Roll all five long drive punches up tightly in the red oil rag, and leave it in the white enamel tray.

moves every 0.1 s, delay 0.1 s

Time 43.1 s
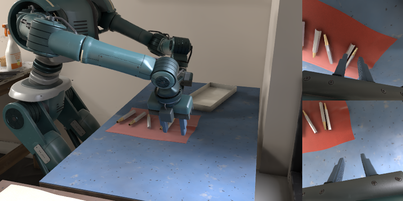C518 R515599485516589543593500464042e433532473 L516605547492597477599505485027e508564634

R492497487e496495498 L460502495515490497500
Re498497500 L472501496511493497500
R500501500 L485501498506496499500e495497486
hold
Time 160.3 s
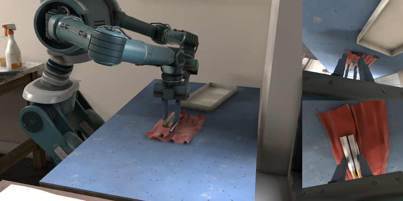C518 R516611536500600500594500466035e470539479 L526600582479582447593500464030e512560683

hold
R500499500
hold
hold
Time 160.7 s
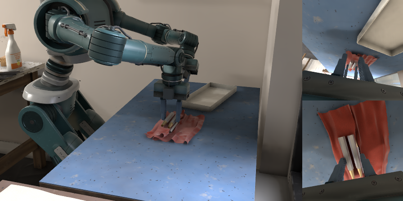C518 R516611536500600500594500466039e470539479 L526600582479582447593500464030e512560683

hold
hold
R501500500
R502501499
R503501499
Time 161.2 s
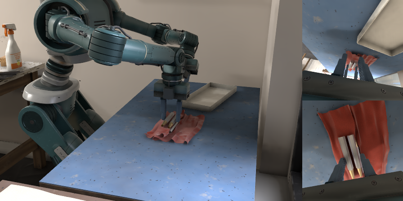C518 R516611536500600500594500466039e470539479 L526600582479582447593500464030e512560683

R503501499
hold
hold
R499499500
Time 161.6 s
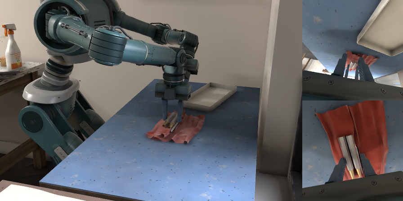C518 R517611536500600500594500466039e471539479 L526600582479582447593500464030e512560683

R498499501
hold
hold
hold
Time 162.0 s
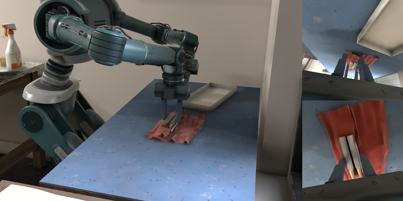C518 R517611536500600500594500466039e471539479 L526600582479582447593500464030e512560683

hold
R500500500500500500506
hold
hold
hold
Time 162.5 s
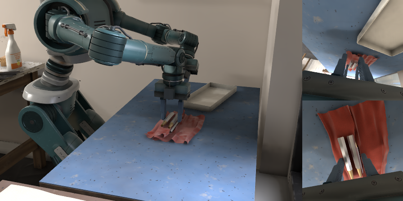C518 R517611536500600500594500466045e471539479 L526600582479582447593500464030e512560683

hold
hold
R500501500500500500496
R500501499500500500490
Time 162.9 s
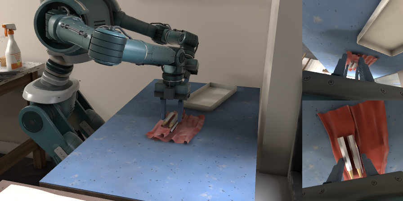C518 R517611536500600500594500466045e471539479 L526600582479582447593500464030e512560683

R501501499
hold
hold
R501500500500500500495
